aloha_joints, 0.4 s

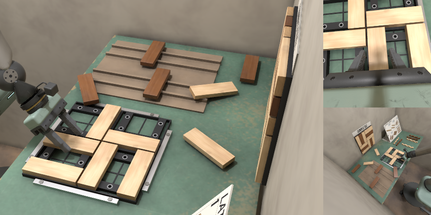R joints 10 13 -10 135 -68 -15 -126, 502 -114 33, 62 0 -79, 0 -100 0, 57. Torso joints 405. Camera 954 -769 765, -23 74 -64, 96 29 -1
[0.169, 0.235, -0.179, 2.362, -1.195, -0.257, -2.204, 0.52, 0.405]

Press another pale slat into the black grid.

[0.165, 0.153, -0.120, 2.259, -1.949, -0.275, -1.465, 0.56, 0.405]
